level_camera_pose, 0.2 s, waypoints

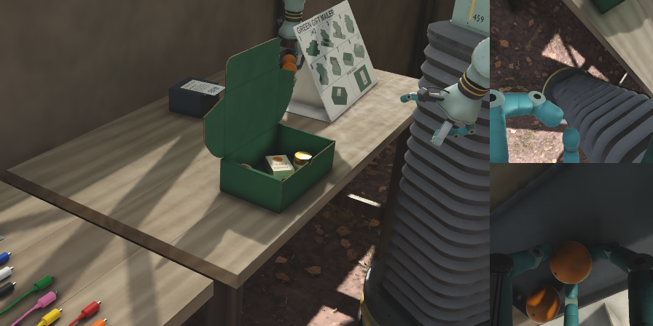R 193 724 2121, 0 100 0, 100 0 -6, 57, tips 0 -36 146, 31 18 147, -32 18 146. L 446 587 1234, -24 91 33, -54 -41 73, 84, tips 0 112 126, 16 -9 108, -16 -10 108. Base. Camera 1539, 2 48 88, 100 -5 0
R548681780500600500600500494057t500500500i500500500m500500500 L611647559476591533446459573084t500500500i500500500m500500500 B500500500

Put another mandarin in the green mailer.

R548681780500600500600500495048t500505500i496498500m504498500 L612647558476591533446459573084t500501501i500500501 B500499501
